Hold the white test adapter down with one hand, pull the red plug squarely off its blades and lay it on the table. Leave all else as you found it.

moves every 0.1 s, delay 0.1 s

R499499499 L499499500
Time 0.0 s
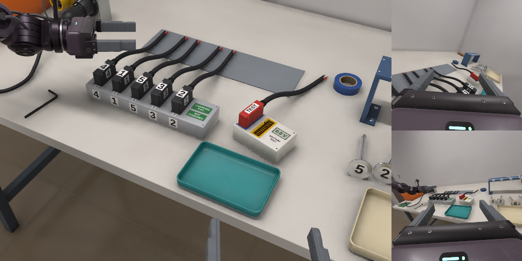C544 R522617325502507600599513497110e481551218 L470628449599507511513475404110e363559408

hold
R499499500e500502498 L499499499e498502500
R499499500e500504496 Le495503501
Re500504495 Le494505501
Re500505494 Le493506501
Re500506493 Le492507501
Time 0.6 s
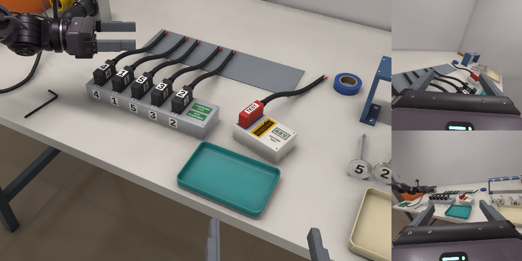C544 R522617325502507600599513497110e481552217 L470628449599507511513475404110e361560409

Re500507493 Le491507502
Re500507493 Le491507502
Re500507493 Le492508501
Re500506494 Le493508500
Re501506495 Le494507501
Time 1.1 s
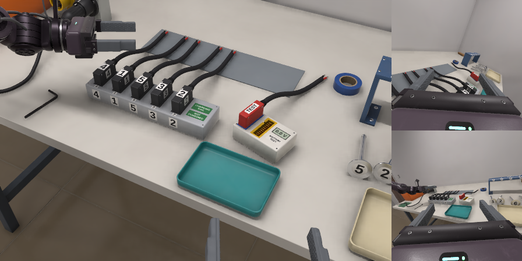C544 R522617325502507600599513497110e481556213 L470628449599507511513475404110e357564409

Re501505496 Le495506501
R499500499
Re500503499 L499500499e499503500
hold
L499500500
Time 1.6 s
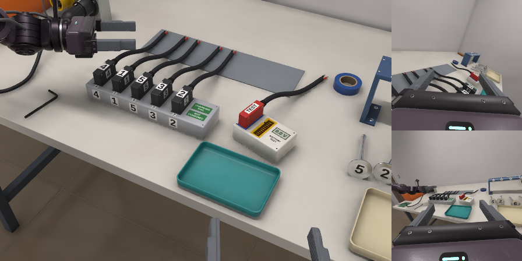C544 R522617325502507600599513497110e481557211 L470628449599507511512475404110e354567410

hold
hold
R501500504500501500460 L503498497500499501460
R503500510499502501460 L507496494500498503460
R505501518499504502460 L513493490500496506460
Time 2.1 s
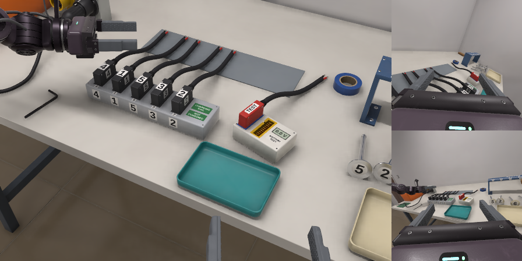C544 R523617327503507600599513496110e481558211 L471628448599508512514475404110e354567410

R507502525498507503500 L518491487500494509460
R508503528497508503460 L521491486499493510460
R508504527497507503460 L521492487499493510460
R507506527497507503460 L521493488498494509472
R506507528497507502460 L521494488498494509500
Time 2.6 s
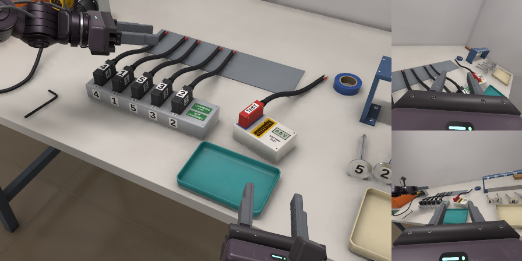C544 R527619341514512598597518484045e482567216 L482623442594526523529477407042e353566410

R505508528496507502462 L520496487498494510500
R505508527496508501500 L520497488497494510500
R504509527496508501500 L520497489496495511500
R503510527496507501500 L519498489496495511500
R503510527496507500500 L519500488496495510500
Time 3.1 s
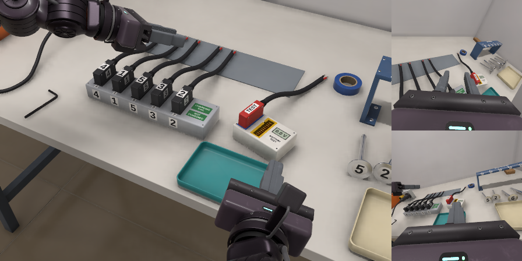C544 R530624357528519594593519469000e482580226 L494622436584545531543479412036e360573412

R503511526496507500500 L520500489495495511500
R502512526497507500500 L520501489495495512500
R502512526496507499500 L520503488495495512500e536528499
R502512525496507499500 L521505488494495512500
R501513524496507499500 L522505487493495513500
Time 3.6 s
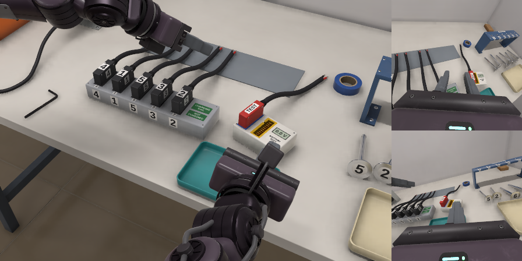C544 R532631373540526588588516455000e481591241 L506623430569565533556482419036e375586414

R501514524496507498500 L522507487492495514500
R501514525496507498500 L522508488492496515500
R501514524496507497500 L522510487492497515500
R501514524496507497500 L521512486492497515500
R501514523497507497500 L519514487492497516500
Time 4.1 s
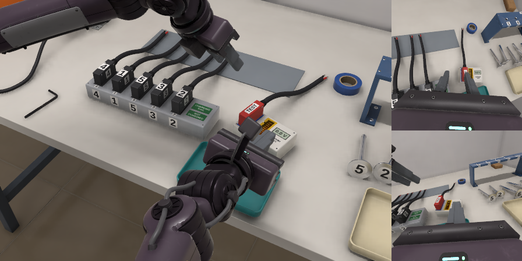C544 R533639387552530580582508443000e478599258 L519628423545585527567487427036e405602401

R500514522497506497500 L517515489491497515500
R500513521496506496500 L515518490491498515500
R501512519497506496500e499501533 L512520491492498515500
R500510515498504497500e503498528 L507519493493499514500
R500507511498503498500e502497523 L503518495493499511500
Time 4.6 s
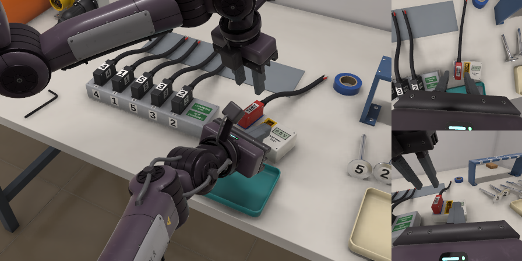C544 R534647399563531571575500434000e475602277 L528639418517598513572496431036e432602390

R500504507498503498500e499498517 L501513497495499507500
R499502504 L499507498498500505500
hold
R500500499
L499499499
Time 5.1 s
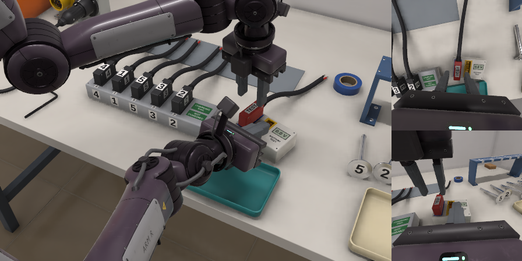C544 R534649402566531569573496432000e475601285 L528644417506600506573500431036e440600390

hold
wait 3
R498498498 L498499499
hold
hold
hold
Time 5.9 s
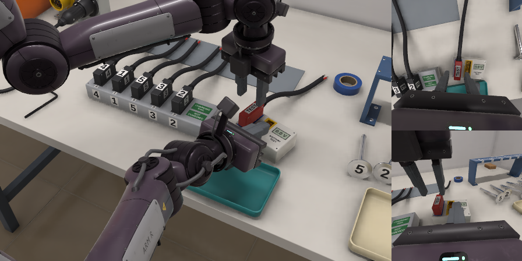C544 R534649402566531569573496432000e475601284 L528644417506600507573500431036e439600389

R500501501 L501504498
R501502503 L502510498
R502503505 L502517499
R502503507e505497512 L501521499499499500500
R502504507e507496513 L500519499
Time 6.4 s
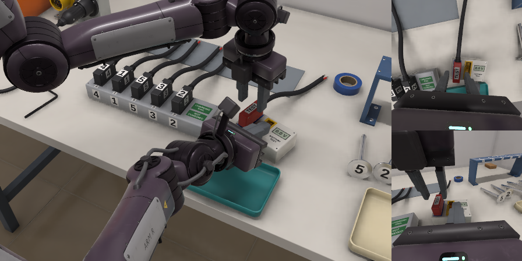C544 R535650404566531569573496432000e475601287 L529649417506600507573500431036e439600391

R503504506e505495514 L500514499
R502504506e502496514 L500509499
R502504506e501497514 L499505499500500500464
R502503505500501500500e501497513 L499502499
R502502504
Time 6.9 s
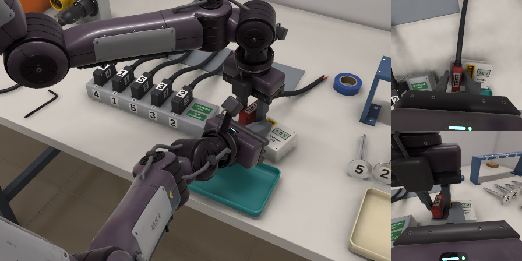C544 R537653408566531569573496432000e477599293 L529656417506600506573500432036e439599393

R500501502
R500500500
hold
R500499499
hold
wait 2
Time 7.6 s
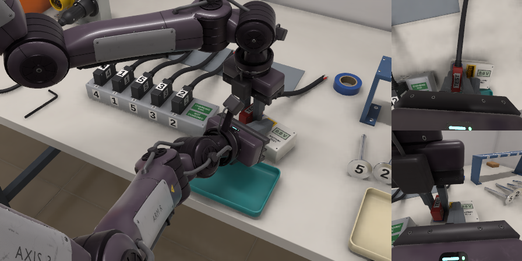C544 R537654410566531568572496431000e477598296 L529657417506600506573500432019e439599393

hold
hold
L500498497
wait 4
Re506497502 L499498499
hold
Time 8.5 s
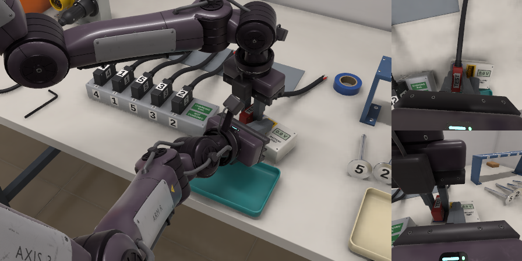C544 R537654410566531568572497431000e477598296 L529657417505600506573500432019e439599393

R499499500e508495504
R494501503e505495509
R493501505e500496512
R494504503e499497510
R498504499500501500500e501498507
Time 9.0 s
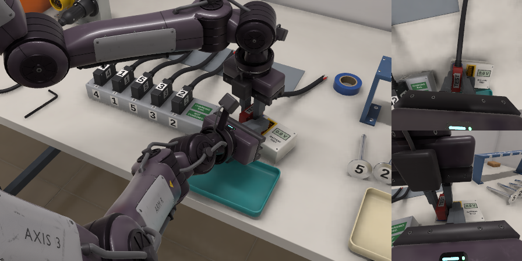C544 R535655412566531568572497431000e479596299 L529657417506600506573500432019e439599393

R499505497e502498504
R498507496499500501500e503498503
R498509496497500502500e503497502
R498511495496500503500e502498501
Re501499501
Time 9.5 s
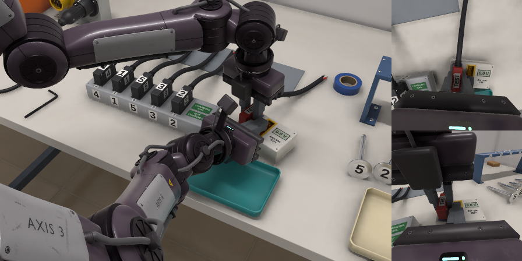C544 R535655412567531568572497430000e480595300 L529657417506600506573500432019e439599393

hold
hold
R497515494 L500496499
R496519492 L500493499
R496521492e499499504 L500490499
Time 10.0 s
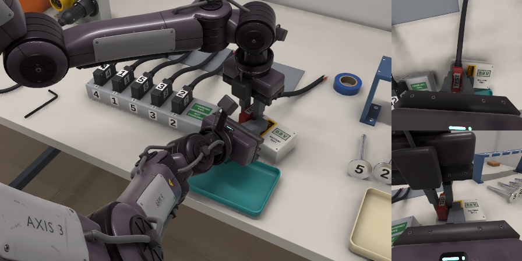C544 R535656412567530568572498430000e481595301 L529657417506600506573500432019e439599393

R496523491e501498504 L500486499
Re499499503 L500485499
hold
hold
hold
hold
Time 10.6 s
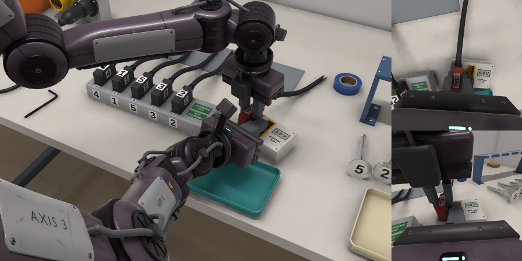C544 R535656412567528569572499431000e481595301 L529657416505600506574500432019e439599393

hold
Re501498505
Re504496505
R497524491
R496525491 L501484499
R496527490 L501482499
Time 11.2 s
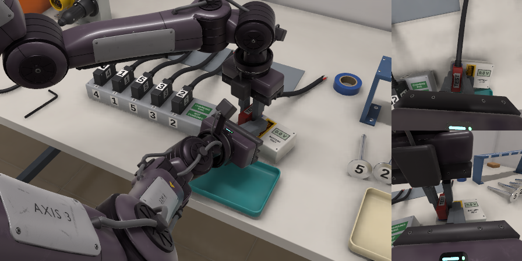C544 R535656412567527569572499430000e483593302 L529657416505600506574500432019e439599393

L501481500
L502480500
L502480500
L502480500
hold
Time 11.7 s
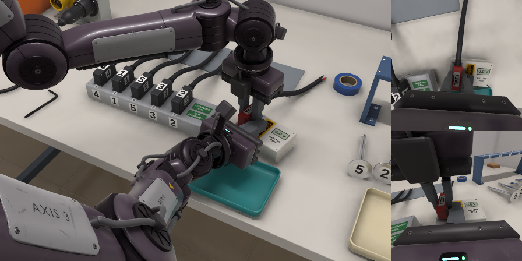C544 R535656412567526569572499431000e482594302 L528655416505600505573500432020e439599392

L502471500
hold
L503479501
hold
L503488501
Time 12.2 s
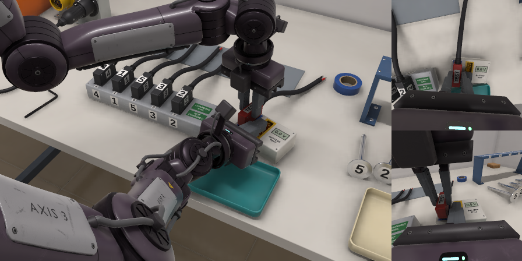C544 R535656412567526569572499431000e482593302 L528651416505600505573500432019e439599391

L503497501
L503516502501500499517
R496527491 L501519502
hold
hold
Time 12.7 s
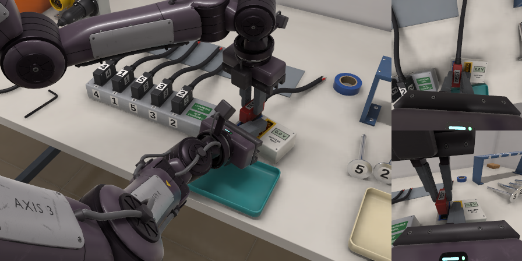C544 R535656412567526569572498430000e481593305 L529650416507600506573499432019e440598392

hold
L502505500500500499500
L502507500
L504511502501501499500
L505514503502501499500
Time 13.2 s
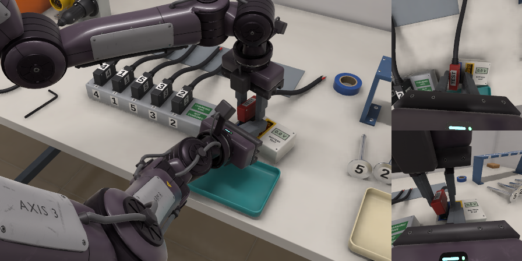C544 R535656411567526569572499430000e482593304 L529653417507600506572499431035e440599392

L505517503502501500500
L505517503501500501465
L504517503
hold
hold
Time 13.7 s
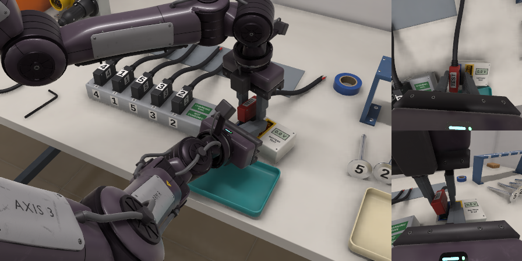C544 R535656411567527569572499430000e482593304 L530654417508600506570498429033e440598393

hold
R497527490 L500516504
hold
hold
R497525491 L500512503
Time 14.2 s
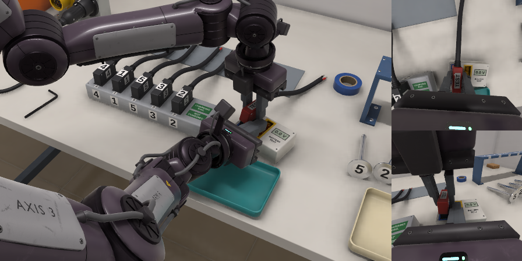C544 R535656412568526569572498430000e482593304 L530654417507600506572499431022e441598393

R497523492 L500508503
L500505503
L500502502
L501499501501502499500
L501496500
